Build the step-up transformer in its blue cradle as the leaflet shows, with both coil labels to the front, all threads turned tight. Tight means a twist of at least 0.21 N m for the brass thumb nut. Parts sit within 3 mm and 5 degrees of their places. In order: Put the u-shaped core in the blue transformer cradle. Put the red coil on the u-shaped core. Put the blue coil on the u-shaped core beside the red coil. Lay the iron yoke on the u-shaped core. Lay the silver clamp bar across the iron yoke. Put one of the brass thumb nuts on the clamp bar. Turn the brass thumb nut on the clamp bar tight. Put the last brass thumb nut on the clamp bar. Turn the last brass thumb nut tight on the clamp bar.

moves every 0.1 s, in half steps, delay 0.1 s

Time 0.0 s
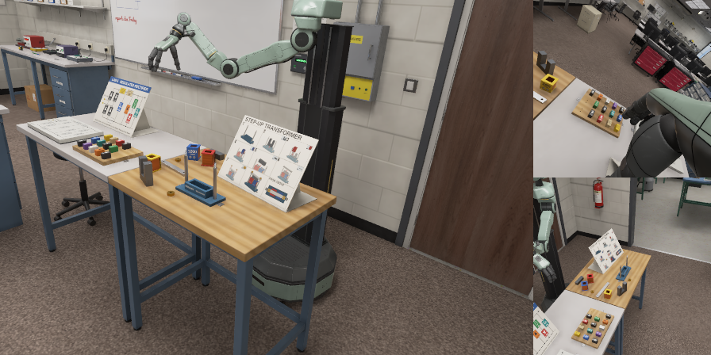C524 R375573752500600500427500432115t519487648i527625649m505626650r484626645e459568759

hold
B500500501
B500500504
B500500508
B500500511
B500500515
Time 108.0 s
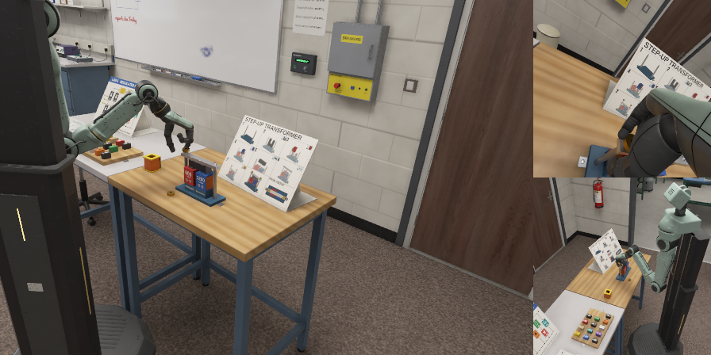C524 R424627604499600500586501550019t520528649i521581650m508552590r486548579e334615555

R507500462
R499500456
R488500460i500493499
R477500472i501489499
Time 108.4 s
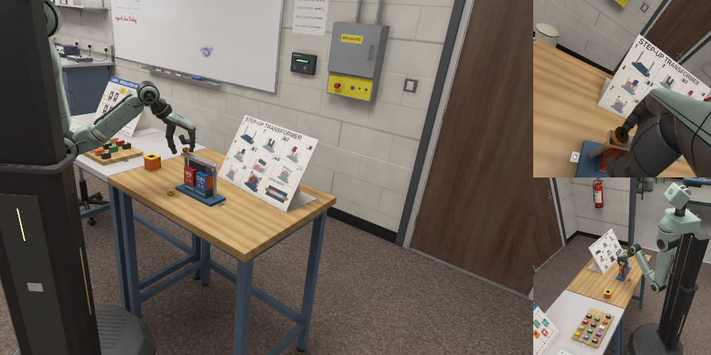C524 R426627598500600500586500550027t520528649i518595651m508552590r486548579e334615554

R473500494i501487498
R473500515i501487498
R479500534i501487498
R484502551i501490499
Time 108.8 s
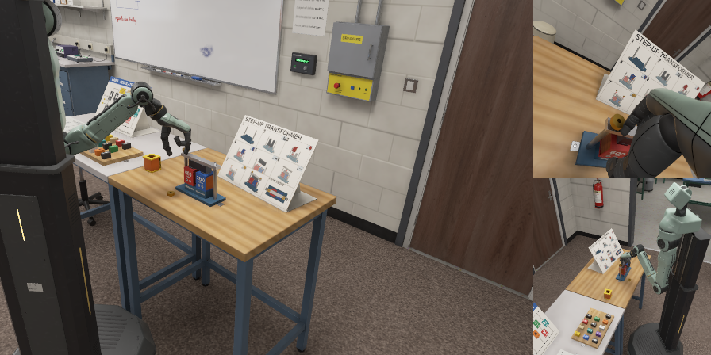C524 R422627593500600500588500548023t520527649i519588650m508552590r486548579e329615552

R498504555i499501501
R514504544i498508502
R524502524i498511502
R526500504i498510502
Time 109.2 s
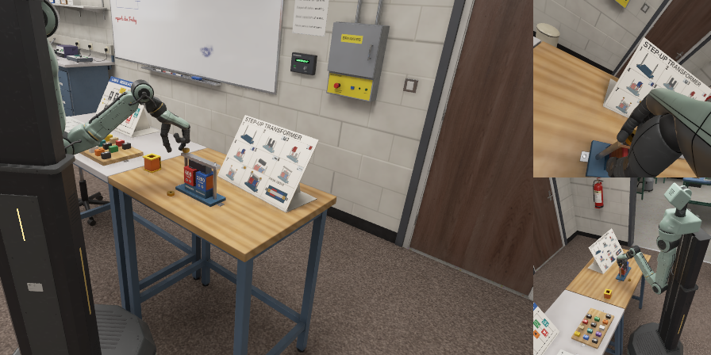C524 R421627603500600499587500550017t520528649i521575648m508552590r486548579e332615553

R521498487i499506501
R515498473i499505501
R505500463i499502500
R497500457i499497499
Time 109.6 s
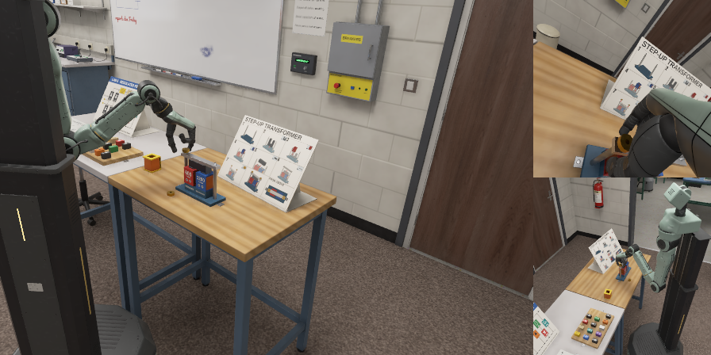C524 R425627602500600500586500551024t520528649i520589651m508552590r486548579e335615555

R488500460i500492499
R477500472i501488498
R470500492i501487498
R473500513i501487498
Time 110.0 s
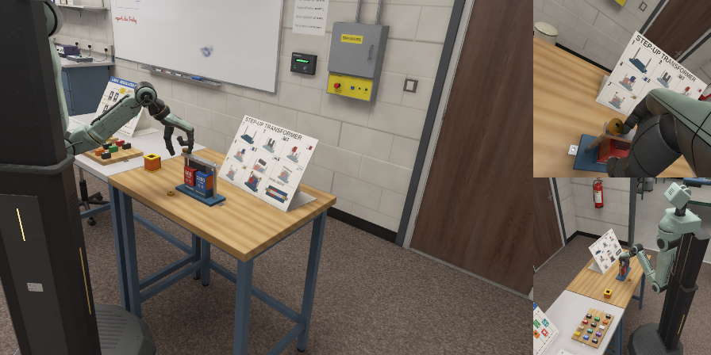C524 R424627594500600500587500550025t520527649i519592650m508552590r486548579e331615553

R479502534i501489499
R488502548i500495500
R500504548i499503501
R514504540i498508502
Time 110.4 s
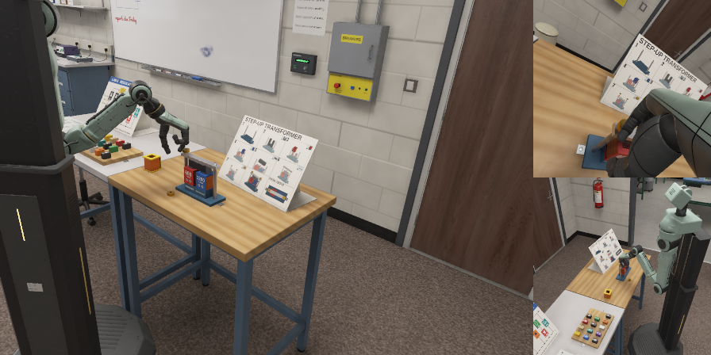C524 R420626598500600500587500549016t520527649i521573647m508552590r486548579e329615552

R524502524i498511502
R525500507i497512502
R521500487i498512502
R516500472i498509501
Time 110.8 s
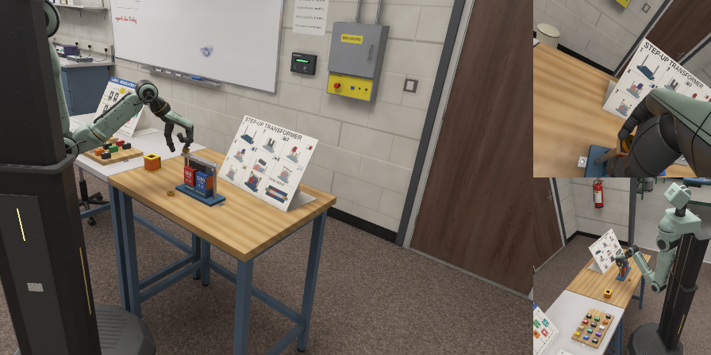C524 R424627604499600499586501550019t520528649i520580649m508552590r486548579e334615555

R507500462i498504501
R497500457
R486500462i500494500
R477500474i501490499
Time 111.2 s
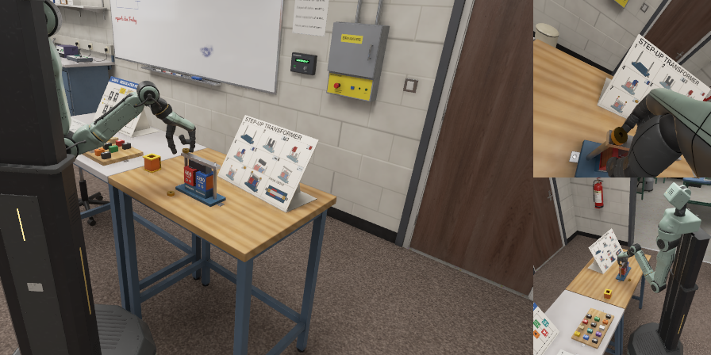C524 R426627597500600500586500550027t520528649i518596651m508552590r486548579e334615554

R473500494i501487498
R474500512i501486498
R478500532i501487498
R482502550i501488498
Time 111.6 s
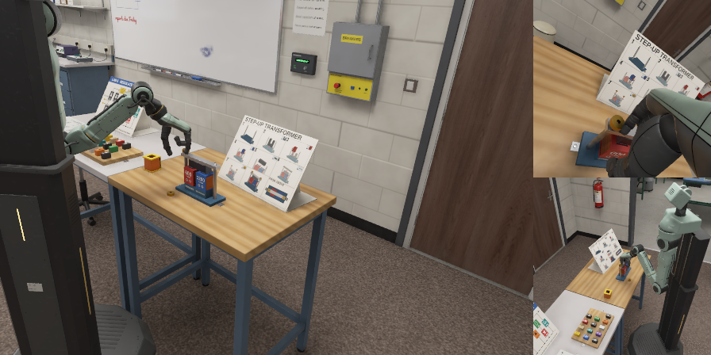C524 R423627593500600499588500548024t520527649i519590650m508552590r486548579e329615552

R493502559
R510504551i498506502
R526502530i498509502
R536500508i499507501
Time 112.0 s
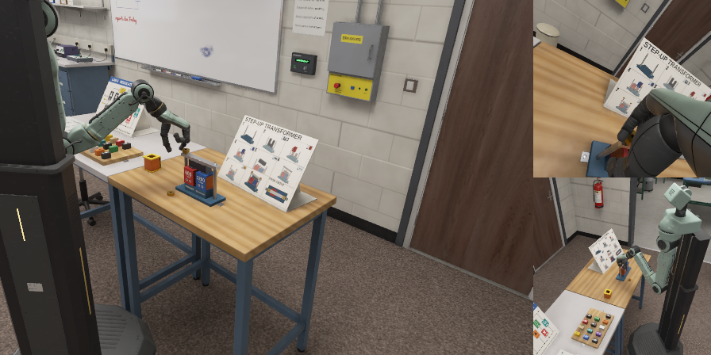C524 R421627604500600499587500550018t520528649i521577649m508552590r486548579e332615554

R536498489
R530498482
R515500489i500501500
R505500496
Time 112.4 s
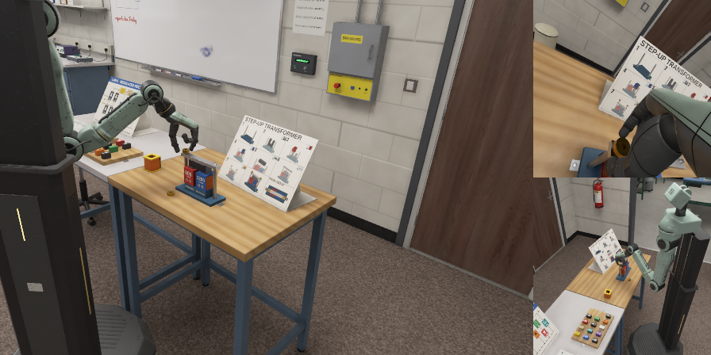C524 R428627603499600500587501550021t520528649i520584650m508552590r486548579e338615556

hold
hold
R490500495
R484500488501502498500
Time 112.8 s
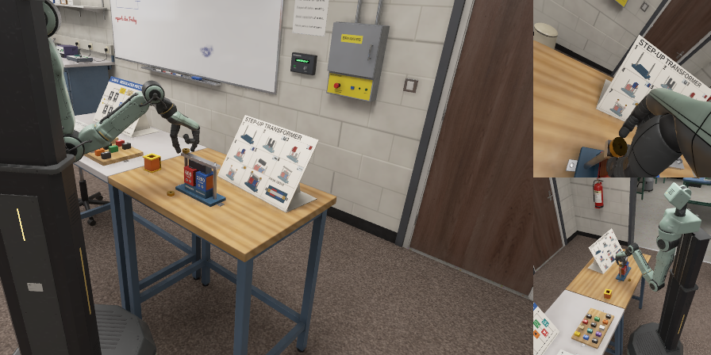C524 R429627602499600500587501550021t520528649i520584650m508552590r486548579e338615556

R484500474
R486500460
R481500460i500494500
R474502468i501491499
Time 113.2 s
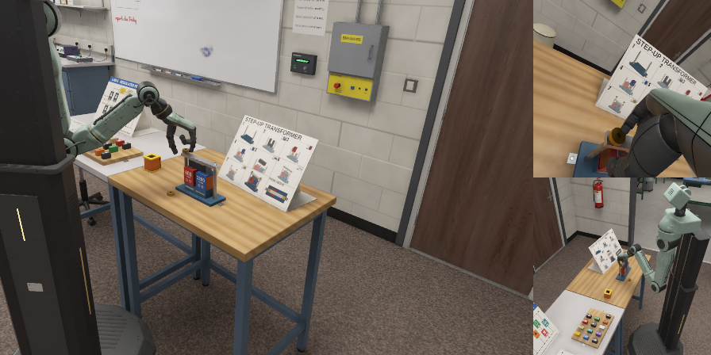C524 R427627597501600501587499549025t520528649i519592650m508552590r486548579e333615554

R470500492i501490499
R471500513i501491499
R481500533
R491504545
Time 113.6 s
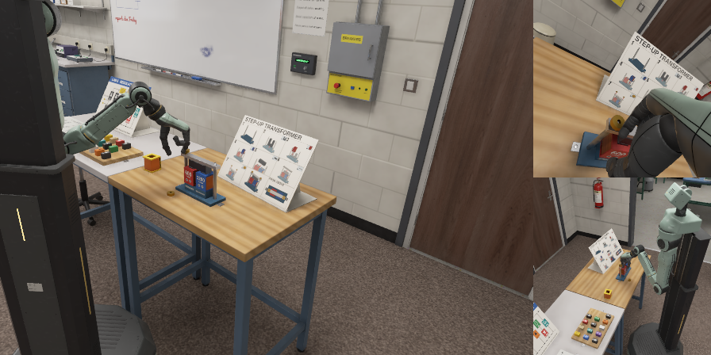C524 R421626594501600501587499549020t520527649i520581649m508552590r486548579e328615552

R505504549i499504501
R515504543i499508502
R523502528i498511502
R528500508i498512502
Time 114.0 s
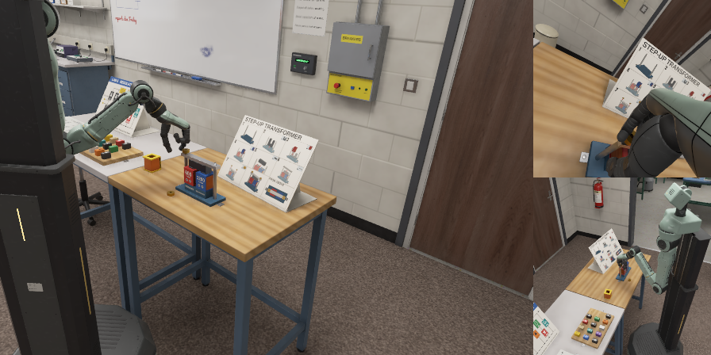C524 R421627603501600500587499549017t520528649i521575649m508552590r486548579e331615553

R526498488i499506500
R518498471i500501500
R507500460
R497500455i500496499
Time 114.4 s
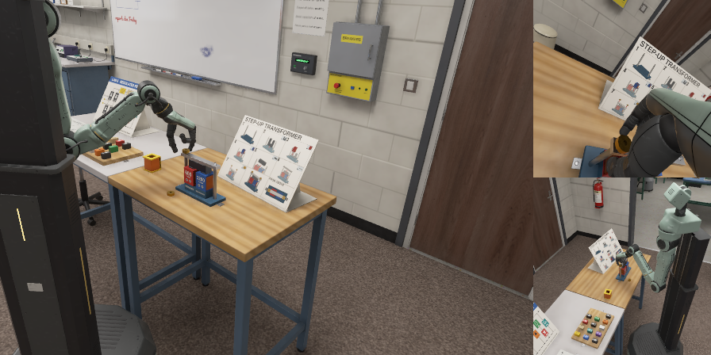C524 R426627602500600500587500550024t520528649i520589650m508552590r486548579e335615555

R483502459i500492499
R474502470i501489499
R470500492i501488499
R471500513i501492499
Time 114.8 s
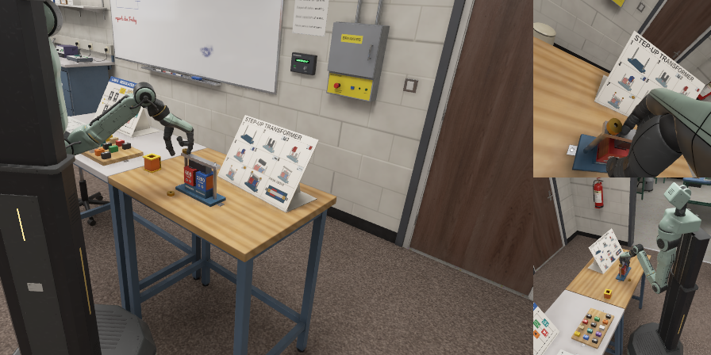C524 R424627593501600501587499549023t520527649i519587650m508552590r486548579e330615553

R479500534
R491502545
R504502547i499504501
R515502543i498508502
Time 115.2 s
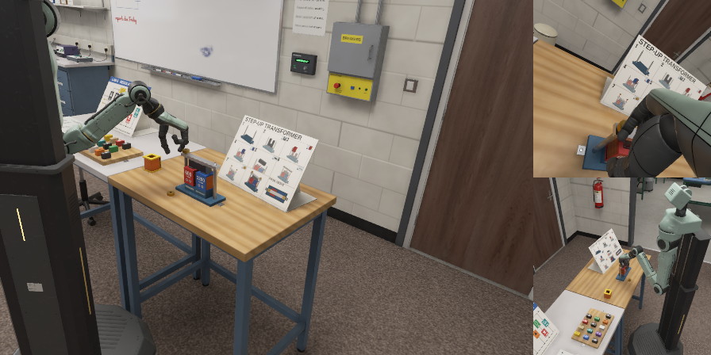C524 R420627598501600500587499549017t520527649i521574648m508552590r486548579e328615552

R528502531i498511502
R537500512i498512502
R537498493i499505500
R532498482500496500500i500501500
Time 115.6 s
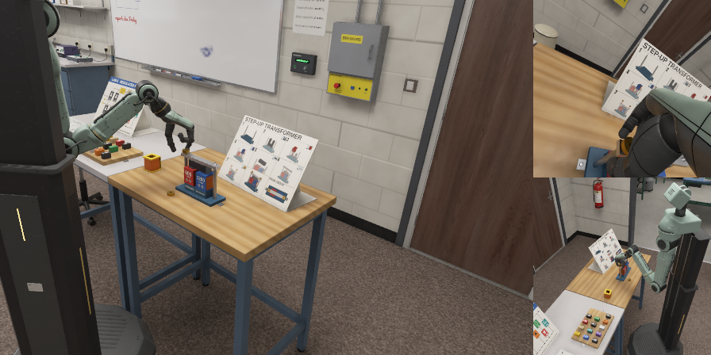C524 R425627605500600500587500549021t520528649i520584650m508552590r486548579e335615555

R517500486502478499500
R505502494503458497500
R500500500503450497500
R500502500503448497500
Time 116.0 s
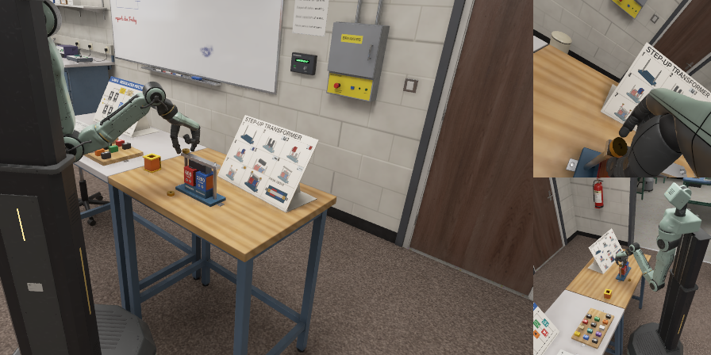C524 R429627602501600501577498564022t520528649i520585650m508552590r486548579e339615556

R500502500503448497500
R500502500501452498500
R500500500502470499500
hold
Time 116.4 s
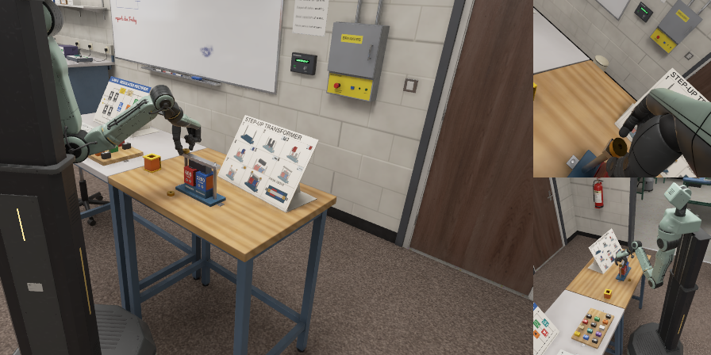C524 R429627602503600504547496588022t520528649i520585650m508552590r486548579e345614556

R499500498
hold
hold
hold
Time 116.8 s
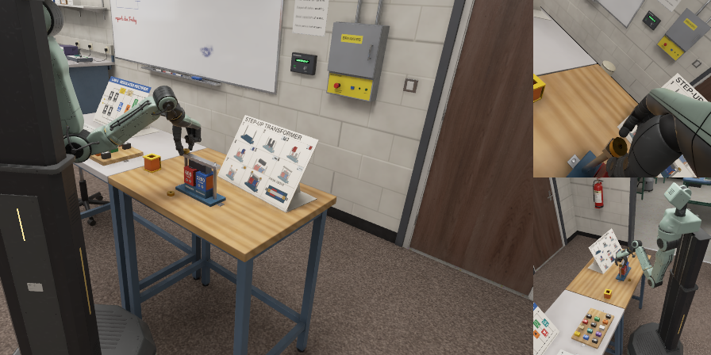C524 R429627602502600505543495590022t520528649i520585650m508552590r486548579e346614556

Rt500503500i500496500
Rt500505500i501495500
Ri501495500
Rt500504500i501495500
Rt500503500i500495500
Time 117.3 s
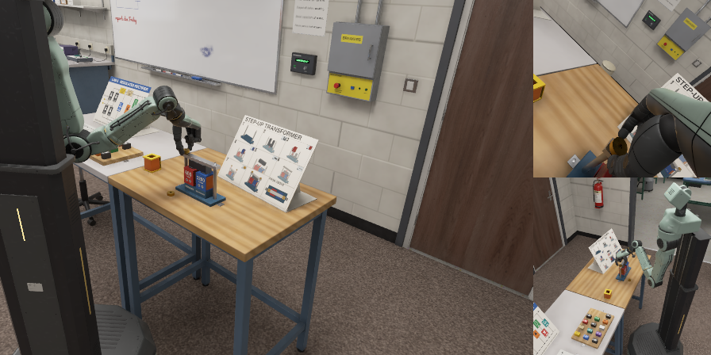C524 R429627602502600505543495590016t520532649i521581650m508552590r486548579e346614556

Rt500504500i500495500
Rt499500500i500499500
Rt500510498i501489497m500500498r500501499
Rt502521494i503479493m500499496r500500496
Rt503528490i505472489
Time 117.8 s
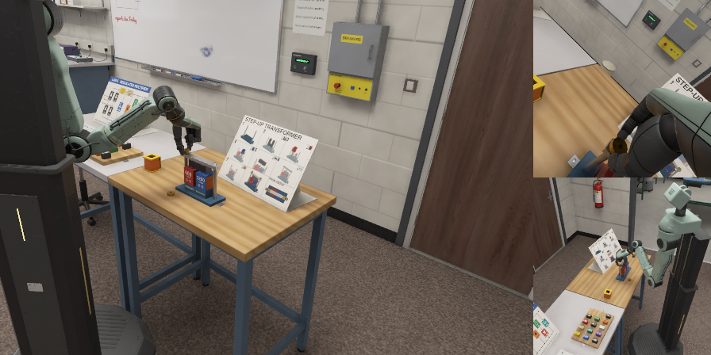C524 R429627602502600505543495590011t519534649i521576650m508552589r486549579e346614556

Rm500500496r500500496
Rt503529490i505472489m500500496r500500497
R499500502500508500500m500500496r500500497
R499500502498522501500m500500496r500501497
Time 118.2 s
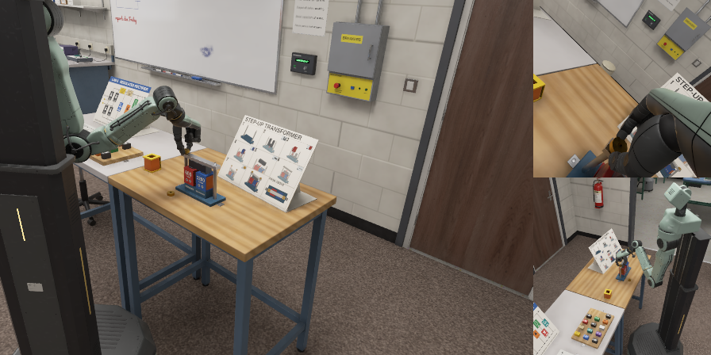C524 R429627602502600505544495590009t520535648i522575650m508552583r486548574e346614556

R499500502498532501500
R499500502500536500500t505528490m500500496r500501497
R501500502500536500500
R500500500500536500500t509529490m500501497r500501497
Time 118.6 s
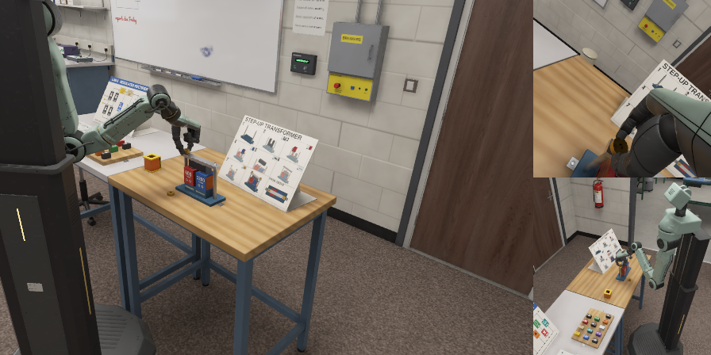C524 R429628602502600503564496576009t515535648i523575650m508552579r486550570e341615556

R500500500499536498500
R500500500499536498500
R500500500500536500500t510529490m500501499r500501499
R500500500500536500500
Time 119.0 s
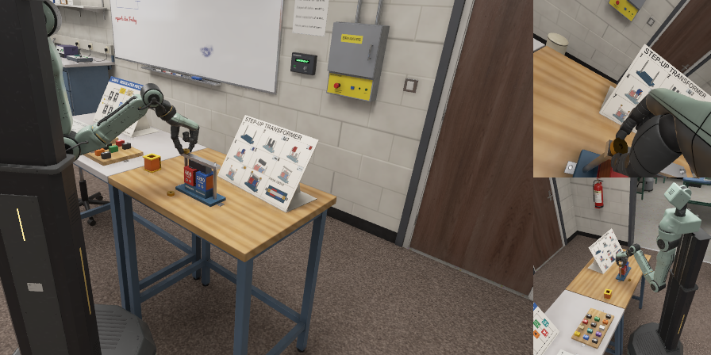C524 R429628602503600502583496556009t515535648i523575650m508553577r486551568e336615555

R500500500500536500500t512529490m500501499
R500500500500536500500
R500500500498538499500t514529490
R500500500498538499500
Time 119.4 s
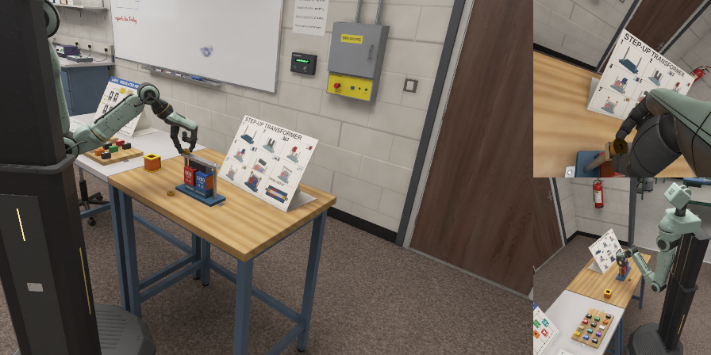C524 R429628603504600502595496531010t514535648i524575650m508554576r486551567e334615555

R500500500500536500500
R500500500500536500500t516530490
R499500498500530500500
Rt519530490
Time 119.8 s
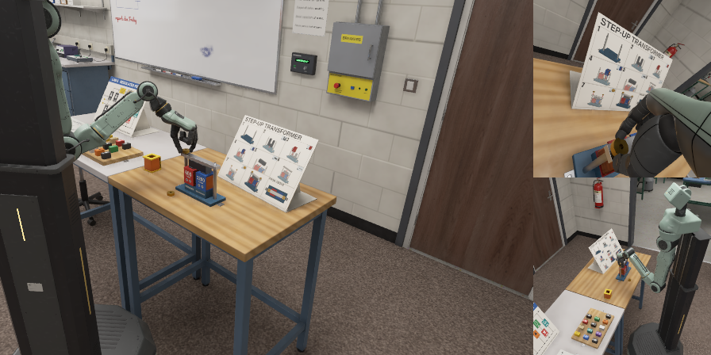C524 R429628603505600500600495505009t512536648i524575650m508554576r486551567e335615555

hold
Rt520530489
hold
Rt511515497i500486496
R500498500t499500500i500499500
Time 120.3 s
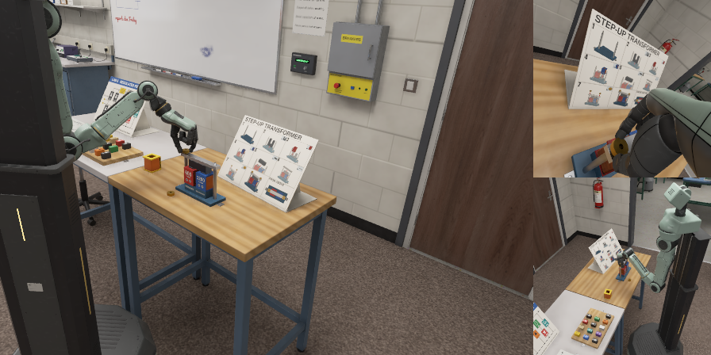C524 R429628603505600500600495502010t512536648i524575650m508554576r486551567e335615556

Rt500499500i500501500
R499498498
R499488498498502501500t502500500i500501500
R499476498t502499500
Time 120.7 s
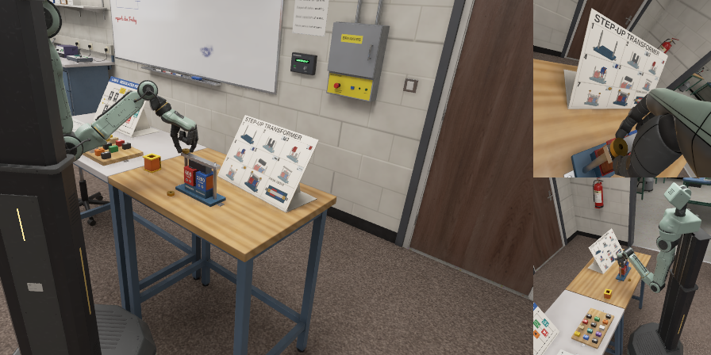C524 R429627602504600500600496502013t511534648i524578651m508554576r486551567e335615556

R496472493501510502500t501495500i499503500m500500501r500500501
R488478481501526502500t503492500i497508499m500499506r500498506
R480498470501538502500t505493501i497508500m500498509r500499506
R475526460499550504500t505496501i497506500m500498509r500499506
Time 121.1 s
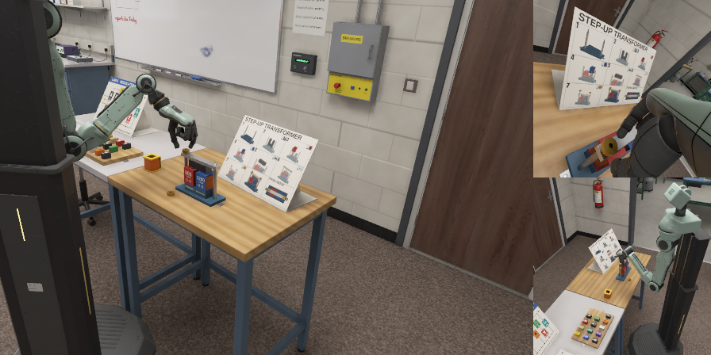C524 R428622599504600500599496488021t514528648i523583650m508553579r486550571e338615558

R471550453499556504500t504499500m499500507r500499506
R470568451501558502500t502500500m499501505r500499505
R473582454501556502500i499500500m500500503r500499504
R478590461499548502500t501500500m500500502
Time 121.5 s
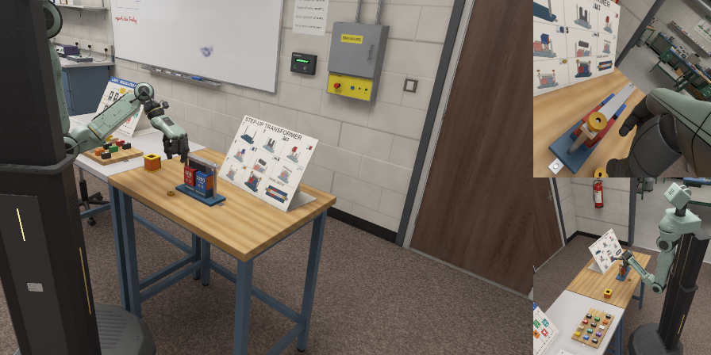C524 R421634589501600500585499448025t519526648i520587650m508552588r486549578e332615554

R483590472499534502500
R488584483501522502500
R493572490501512502500
R496556495500504500500
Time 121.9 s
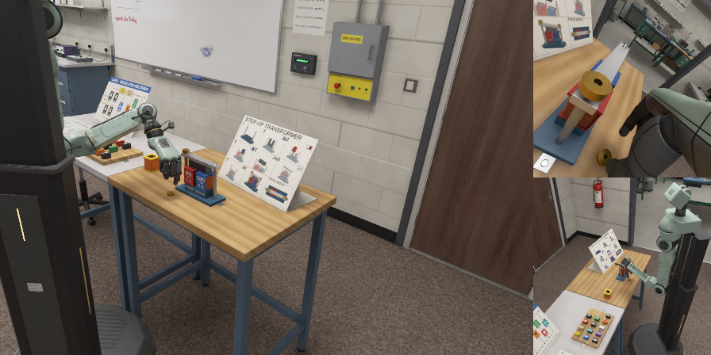C524 R418654583500600500570500429025t519526648i520587650m508552590r486548579e328615551

R498534499500502500500
R498514501
hold
hold
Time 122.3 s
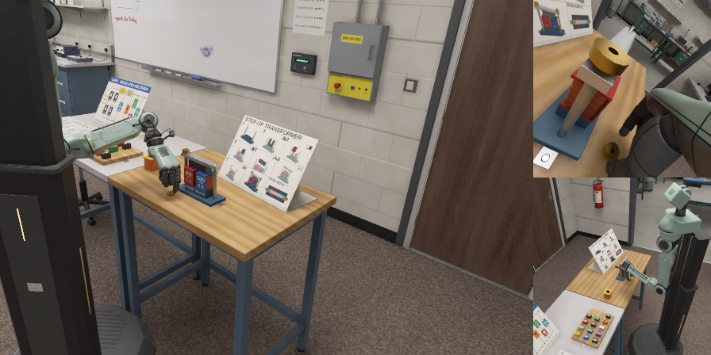C524 R418660583499600500569500428025t519526648i520587650m508552590r486548579e327615550

hold
R502508499499500498500
R502516499
R501520498
R502518499
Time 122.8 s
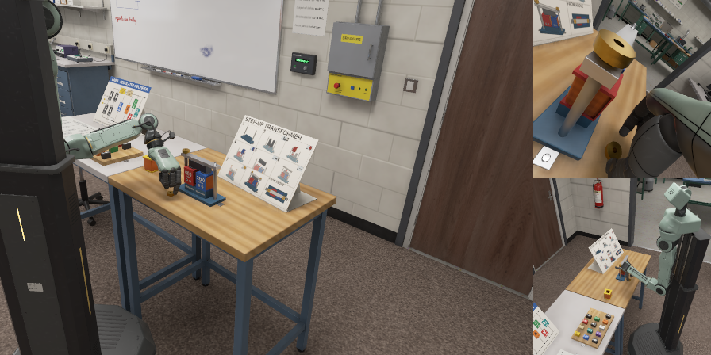C524 R418663583500600500569500428025t519526648i520587650m508552590r486548579e326615550

R500514500
R498512501
hold
hold
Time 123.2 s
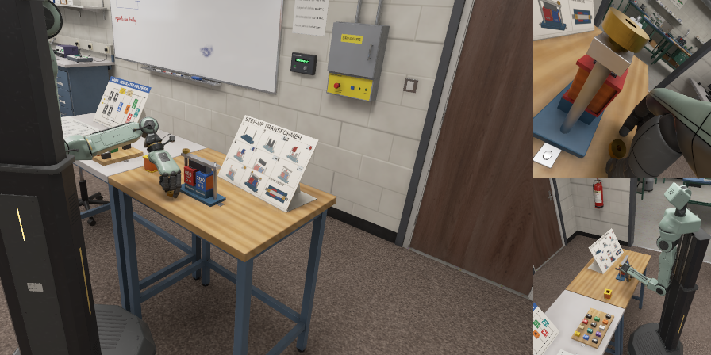C524 R418666583500600500569500428025t519526648i520587650m508552590r486548579e326615549

hold
Rt500503500i500495500
Rt500504500i500494500
Rt500504500i500493500
Rt500504500i501493500
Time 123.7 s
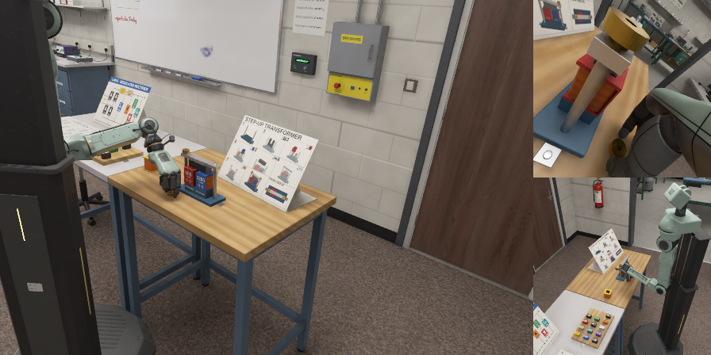C524 R418666583500600500569500428019t520529648i520582650m508552590r486548579e326615549

Rt500503500i501493500
Rt500504500i501493500
Rt500501500i500497499
Rt501507498i501492497m500500498r500500499
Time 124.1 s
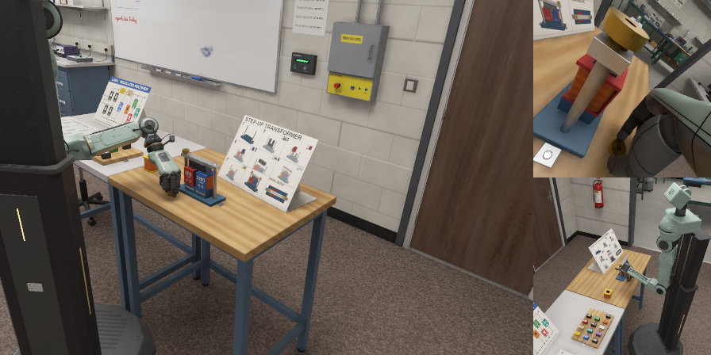C524 R418666583500600500569500428014t520531649i521576651m508552590r486548579e326615549

Rt501514496i502486495m500499496r500500496
Rt502518495i503483494
R502492499m500500496r500500496
R502480499t502517496i502484495m500500496r500500497
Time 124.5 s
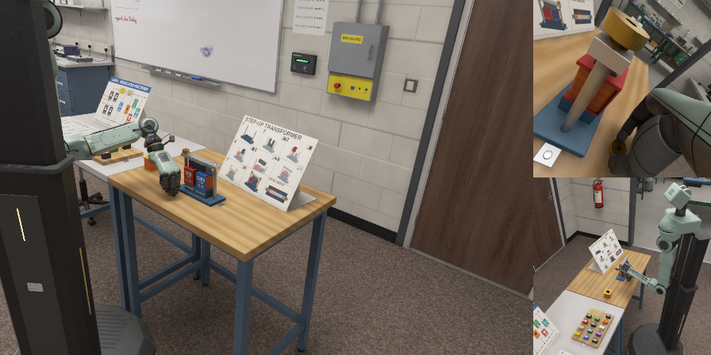C524 R418666583500600500569500428011t519532648i521574650m508552586r487548576e326615549

R502464499502496499500m500500496r500500497
R506450498500492500500t503517496m500500496r500501497
R516436497500486500500
R528424496500474500500m500500496r500501497
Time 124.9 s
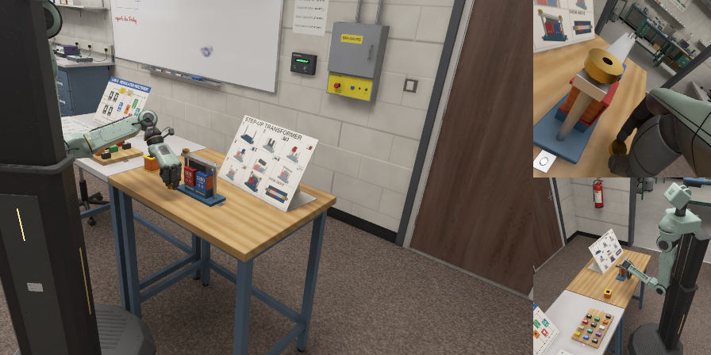C524 R419656583500600500572500431011t519532648i521574650m508552581r486549572e326615549

R539420492500462500500
R551418490500454500500m500501497r500501497
R558420491499448498500
R558426491499446498500
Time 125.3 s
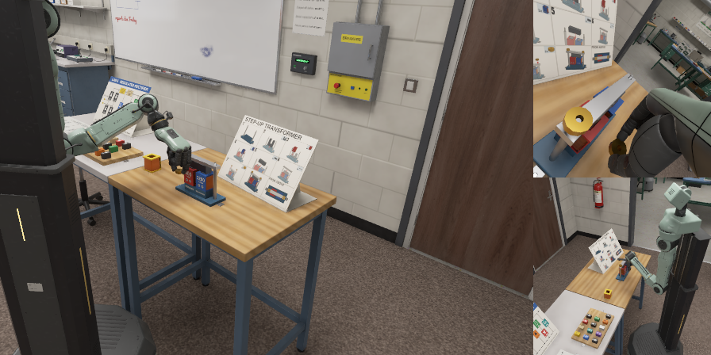C524 R429638581500600501590500456012t519533648i521574650m508553577r486550569e329615552

R560432490499444498500m500501499r500501499
R562438489499444498500
R562442489499442498500
R562446489500442500500
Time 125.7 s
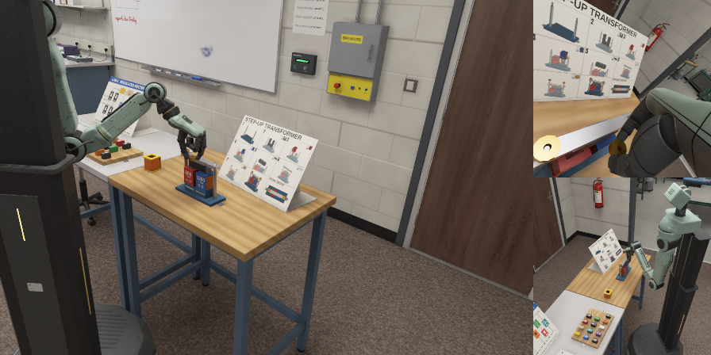C524 R442624579501600500600499499012t519533648i521574650m508554576r486551567e341615556

R561454488500444500500
R561466488499444498500
R555486489499448498500
R546514492500456500500
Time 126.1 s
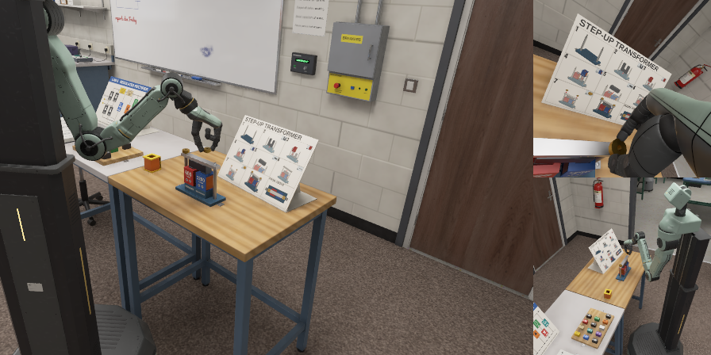C524 R456615577501600500591499542012t519533648i521574650m508554576r486551567e361611556

R532534496502470499500
R514540498502486499500
R502532499500496500500
R498516501
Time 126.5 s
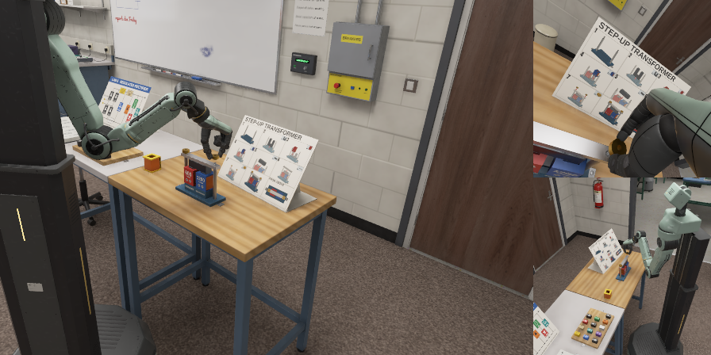C524 R462622576500600501581499559012t519533648i521574650m508554576r486551567e367609553

hold
hold
R501502502499500498500
R501506504t504517495
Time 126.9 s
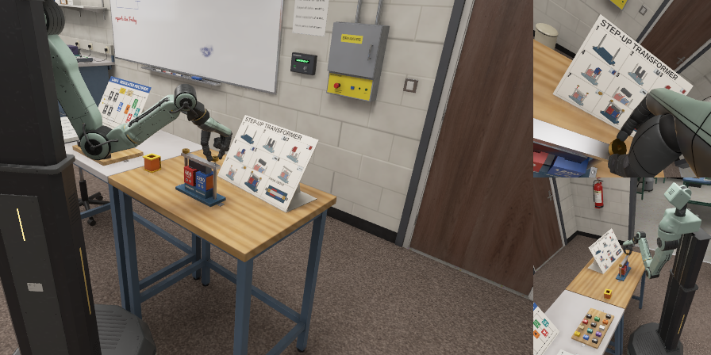C524 R462623576501600500581499559012t519533648i521574650m508554576r486551567e366609553

R499510502499500498500
R498510501
R500510500
R500510500
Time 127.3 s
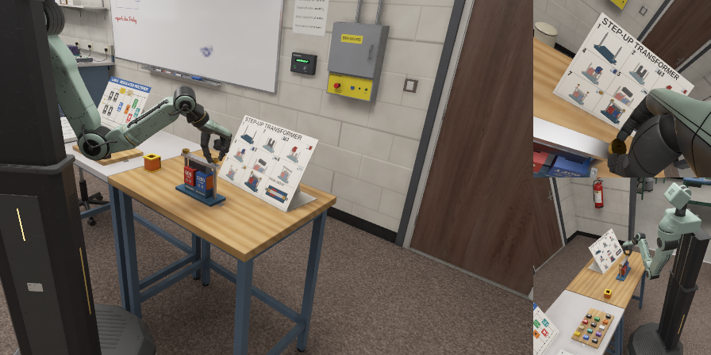C524 R462625576502600500581498559012t520533648i521575650m508554576r486551567e365610553

R500508500
hold
hold
R501500502
hold
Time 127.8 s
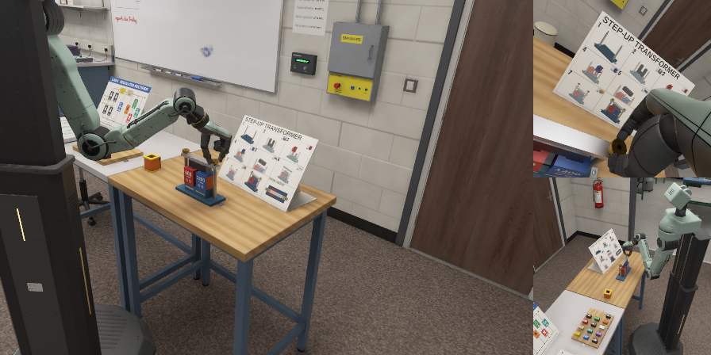C524 R462626576502600500581498559012t520533648i521575650m508554576r486551567e364610553

hold
hold
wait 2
R500500500500520500500
R500500500502540499500
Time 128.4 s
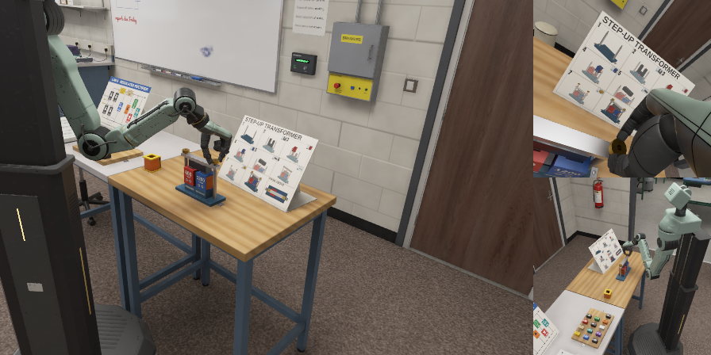C524 R462626576502600500582499557012t520533648i521574650m508554576r486551567e364610553

R501500502500550500500
R500502500500556500500
R500502500500558500500
R500500500499554498500
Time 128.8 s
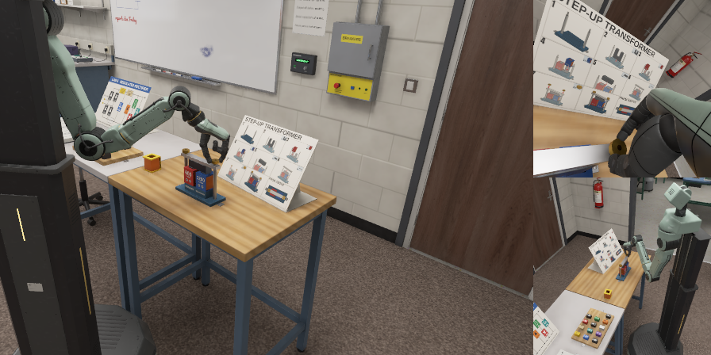C524 R462626576501600500598499520012t519533648i521574650m508554576r486551567e359611556

R501500502499534498500
hold
hold
Rt504513498i502488497
